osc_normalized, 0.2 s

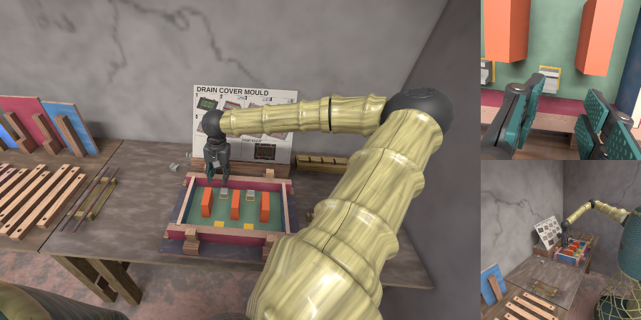R 648 -292 888, 1 0 -100, 45 89 1, 44. Base. Camera 66 -222 1492, 72 -19 -67, -23 -97 3

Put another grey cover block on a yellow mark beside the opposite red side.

[0.130, 0.198, 0.027, -0.006, -0.012, -0.361, 0.21, 0.000, 0.000, 0.000]
